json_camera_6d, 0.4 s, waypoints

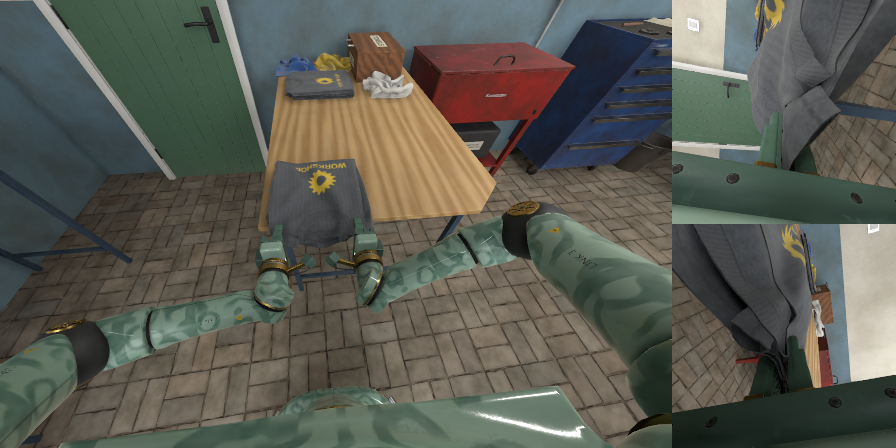R 59 1 627, -10 -67 74, 0 -74 -67, 9. L -156 19 615, -11 -66 74, 2 74 67, 6. Base. Head -5 52. Camera 1302, 0 -61 -79
{"right": {"position": [0.059, 0.001, 0.627], "rotation": [-0.995, 0.070, -0.077, 0.000, -0.743, -0.670], "gripper": 0.009}, "left": {"position": [-0.156, 0.019, 0.615], "rotation": [0.994, -0.085, 0.073, 0.015, 0.745, 0.667], "gripper": 0.006}, "base": [0.000, 0.000, 0.000], "head": [-0.089, 0.908]}

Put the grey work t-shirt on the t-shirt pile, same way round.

{"right": {"position": [0.054, -0.124, 0.546], "rotation": [-0.994, 0.074, -0.079, -0.035, -0.909, -0.415], "gripper": 0.006}, "left": {"position": [-0.160, -0.108, 0.537], "rotation": [0.994, -0.079, 0.073, 0.042, 0.910, 0.412], "gripper": 0.006}, "base": [0.000, 0.000, 0.000], "head": [-0.090, 0.908]}
